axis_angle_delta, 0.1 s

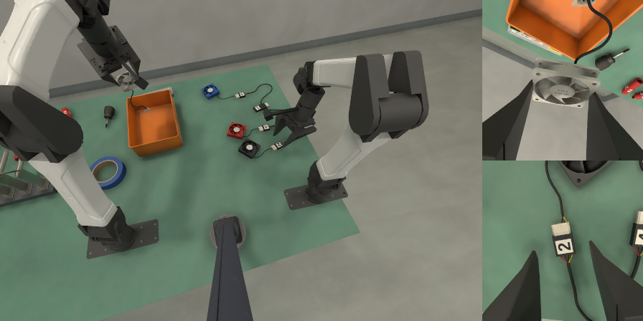R 263 -239 44, -11 23 -97, 96 29 -4, 54. L 463 198 220, 45 15 -88, -42 91 -6, 59. Camera -97 -15 627, 46 -11 -88, -23 -97 0

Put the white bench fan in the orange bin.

right position: 0.0 0.0 0.0
left position: -1.2 0.1 -2.0; rotation: 0.14 0.96 0.24 2.8; gripper: 5.6
